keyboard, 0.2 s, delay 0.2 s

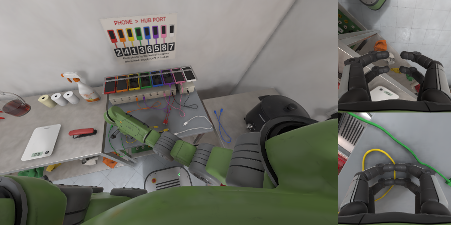R -269 736 284, 1 100 0, -84 1 55, 0, tips 19 -5 130, 18 6 130, -18 6 131, -18 -6 131. L -570 632 -42, 0 100 0, -55 0 -84, 21, tips 18 18 131, 18 -18 130, -18 -19 130, -18 19 131. Base. Camera 735, 0 85 53, 100 0 0

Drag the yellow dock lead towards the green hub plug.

R> a7 w6 q11 index 0 0 2 middle 0 -1 1 L> x1
